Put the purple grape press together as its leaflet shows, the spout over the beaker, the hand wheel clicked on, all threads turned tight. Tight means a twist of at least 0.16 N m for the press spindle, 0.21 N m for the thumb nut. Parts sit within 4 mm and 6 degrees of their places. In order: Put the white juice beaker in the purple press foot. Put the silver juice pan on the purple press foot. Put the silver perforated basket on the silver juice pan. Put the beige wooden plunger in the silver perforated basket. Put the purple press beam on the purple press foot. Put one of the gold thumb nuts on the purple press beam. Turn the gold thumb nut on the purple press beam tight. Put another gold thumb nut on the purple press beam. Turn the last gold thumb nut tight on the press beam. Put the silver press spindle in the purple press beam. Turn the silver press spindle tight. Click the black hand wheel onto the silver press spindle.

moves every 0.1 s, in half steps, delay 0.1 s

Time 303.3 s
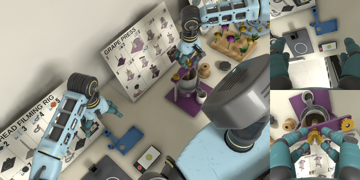C555 R529698420500600500416500445026t518479631i519521631m481521631r481479631e605635407 L445692354500600500586500552112t519566631i519434631m481434631r481566631e425650281

R503500500500358500500i500499500m500499500r500501500
R501500499500354500500
R501500499500354500500
R501500499500354500500
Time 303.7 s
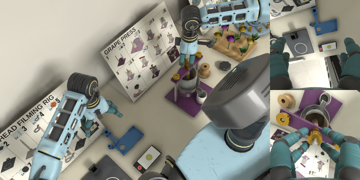C555 R529698420500600500483500401025t518480631i519521631m481520631r481480631e605638409 L445692354500600500586500552112t519566631i519434631m481434631r481566631e425650281

R501498499500354500500e499514504
R501498499500354500500
R503498497500354500500
R503500497500354500500
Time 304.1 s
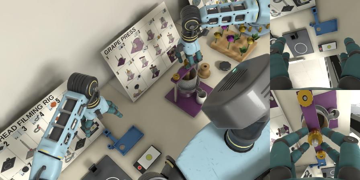C555 R529698420500600500563500422025t518480631i519520631m481520631r481480631e605641410 L445693354500600500586500552112t519566631i519434631m481434631r481566631e425650281

R503500500500354500500e500514506
R503500500501354501500
R501498499501354501500
R501500499500354500500
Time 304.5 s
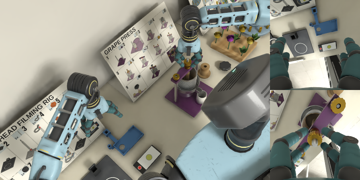C555 R530698420500600500600500496025t518480631i519520631m481520631r481480631e606643411 L445692354500600500586500552112t519566631i519434631m481434631r481566631e425650281

R501500499500354500500e497508503
R501500499500354500500
R501498499499354501500
R503498497499354501500
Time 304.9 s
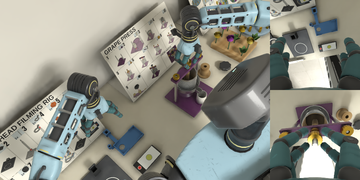C555 R529698420500600500569500572025t518480631i519520631m481520631r481480631e606645411 L445692354500600500586500552112t519566631i519434631m481434631r481566631e425650281

R503498500500354500500
R503500500500354500500e497510503
R501500499500354500500
R501500499500354500500
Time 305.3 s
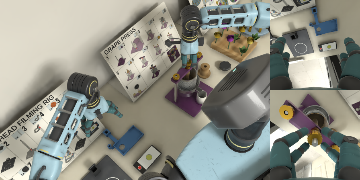C555 R530698420500600500492500600025t518480631i519520631m481520631r481480631e606648412 L445692354500600500586500552112t519566631i519434631m481434631r481566631e425650281

R501500499500354500500
R501498499500354500500e497508503
R501500499500380500500
R501498499500426500500
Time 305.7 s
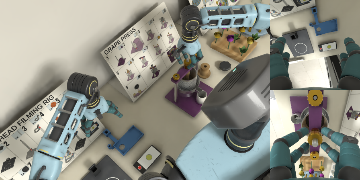C555 R530698420500600500420500560025t518480631i519520631m481520631r481480631e606650412 L445692354500600500586500552112t519566631i519434631m481434631r481566631e425650281

R501500499500466500500
hold
hold
hold
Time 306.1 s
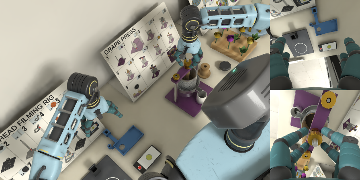C555 R529698420500600500408500540025t518480631i519520631m481520631r481480631e606650413 L445692354500600500586500552112t519566631i519434631m481434631r481566631e425650281

R503498497t500505500i500495500m500495500r500505500
R503496497500500500500
Rt500505500i500495500m500495500
Rt500505500i500495500m500495500r500505500
Rt500505500i500495500m500495500r500505500
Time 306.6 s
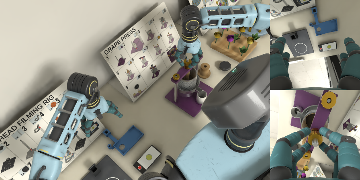C555 R530698420500600500408500540015t518484631i519516631m481516631r481484631e606650413 L445692354500600500586500552112t519566631i519434631m481434631r481566631e425650281

R501498499500506500500t500505500i500495500m500499500
R501500499500546500500t500501499i500499499m500498499r500501499
R501500499500592500500t500506497i500492496m500489495r500509496
R501500499500626500500t500511495i500484493m500481492r500516493
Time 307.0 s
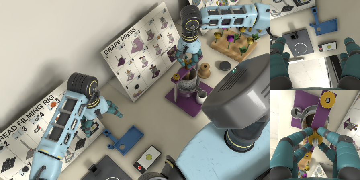C555 R530698420500600500411500546009t518488632i519513631m481514632r481487631e606650413 L445692354500600500586500552112t519566631i519434631m481434631r481566631e425650281

R501500499500640500500t500513494i500481491m500478490r500519491e500488497
R501498499500644500500i500482491m500480490
R503498497500646500500t500511495i500482491m500480490r500519491
R503498497500646500500
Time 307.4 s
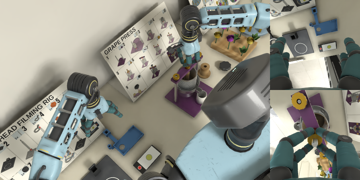C555 R529698420500600500478501597002t519491629i519509630m481510630r481490630e606648412 L445692354500600500586500552112t519566631i519434631m481434631r481566631e425650281

R503498497500646500500r500518491e501486496
R503498497501646501500
R503498497503646500500
R503498497500648500500
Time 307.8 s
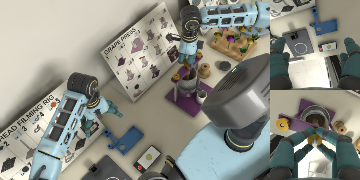C555 R530699420500600499549501587000t520493629i519509630m481510630r481490630e606647412 L445692354500600500586500552112t519566631i519434631m481434631r481566631e425650281

R503498497500648500500e498484496
R503498497500646500500
R503498497501646499500
R501498499500646500500
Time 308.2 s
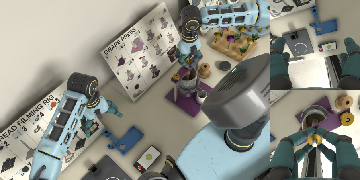C555 R530699420500600500598500520000t520493629i519509630m481510630r481490630e606645411 L445692354500600500586500552112t519566631i519434631m481434631r481566631e425650281

R501498499500646500500e496484496
R501498499500646500500
R501498499501646499500
R501498499501646499500
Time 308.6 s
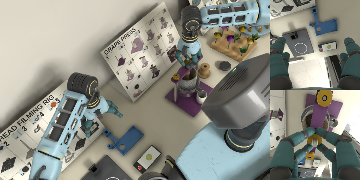C555 R530699420500600500580500440000t520493629i519509630m481510630r481490630e606642410 L445692354500600500586500552112t519566631i519434631m481434631r481566631e425650281

R501498499500646500500e496480493
R501498499500648500500
R501498499500648500500
R501498499500646500500
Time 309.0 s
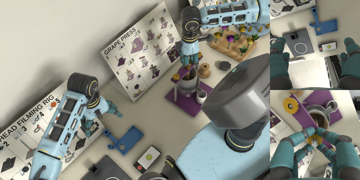C555 R530699420500600500508500400000t520493629i519509630m481510630r481490630e606639409 L445692354500600500586500552112t519566631i519434631m481434631r481566631e425650281

R501498499500646500500e494480492
R501498499500646500500
R501498499500638500500
R501498499500600500500
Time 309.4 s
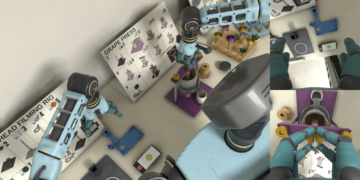C555 R529699420500600500430500429000t520493629i519509630m481510630r481490630e605636408 L445692354500600500586500552112t519566631i519434631m481434631r481566631e425650281

hold
hold
R504498498500506500500
hold
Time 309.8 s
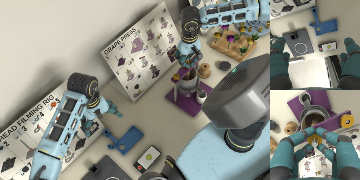C555 R529699420500600500406500465000t520493629i519509630m481510630r481490630e605635407 L445692354500600500586500552112t519566631i519434631m481434631r481566631e425650281

hold
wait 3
R501498499500498500500t499504498i500489495m500488494r500512494
Rt499495501i500501500m500500499r500500499
R501498499500492500500t499488502i500510501m500509501r500492501
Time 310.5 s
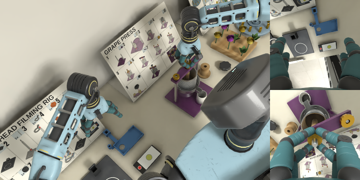C555 R529699420500600500406500465000t520492629i519509630m481510630r481490630e605635407 L445692354500600500586500552112t519566631i519434631m481434631r481566631e425650281

R504498498500454500500t499488502i500511501m500510501r500491501
R504498498500410500500t499489501i500511501m500510501r500490501
R501498499500376500500t499496500i500506500m500505500r500495500e502514507
R501500499500360500500t499500500i500501500m500501500r500499500
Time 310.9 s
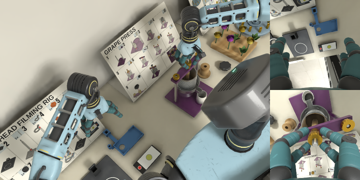C555 R530699420500600500416500445023t519480631i519519631m481519631r481481631e605636408 L445692354500600500586500552112t519566631i519434631m481434631r481566631e425650281

R501500499500354500500t500502500
R501500499500354500500
R501500499500354500500e499518507
R501498499500354500500
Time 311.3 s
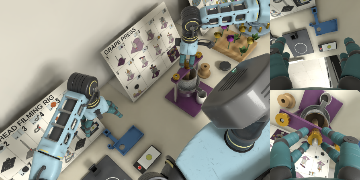C555 R530699420500600500483500401024t518480631i519520631m481520631r481480631e606639409 L445692354500600500586500552112t519566631i519434631m481434631r481566631e425650281

R501500499500354500500
R501498499500354500500e497514506
R503500497500354500500
R501498499500354500500
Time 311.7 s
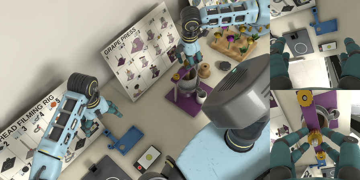C555 R530699420500600500563500422024t519480631i519520631m481520631r481480631e606642410 L445692354500600500586500552112t519566631i519434631m481434631r481566631e425650281

R501500499500354500500
R503500500500354500500e502514504
R501500499499354501500
R501498499500354503500
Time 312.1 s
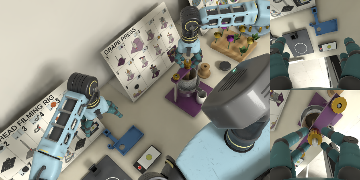C555 R530699420500600500600499496024t519480631i519520631m481520631r481480631e606644411 L445692354500600500586500552112t519566631i519434631m481434631r481566631e425650281

R501498499500354500500e500510503
R504500498500354500500
R501498499500354500500
R501500499499354501500
